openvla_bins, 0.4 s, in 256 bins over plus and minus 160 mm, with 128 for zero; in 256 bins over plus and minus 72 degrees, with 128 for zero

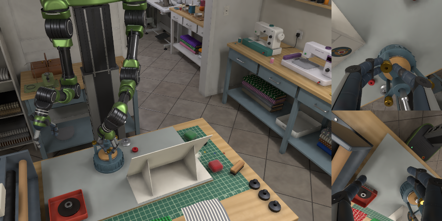R -608 148 1414, 0 83 56, 38 -52 77, 90, tips 0 -54 146, 12 53 146, -12 53 147. L -298 208 1446, 1 83 55, -96 -14 22, 19, tips 0 20 145, 12 -16 147, -12 -17 147. Base. Camera 1971, 0 -83 -55

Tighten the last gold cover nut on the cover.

128 128 128 128 128 128 182 128 128 128 128 128 128 128 128 128 129 128 127 128 58 81 57 128 130 129 128 127 128 128 128 128 128 128 128
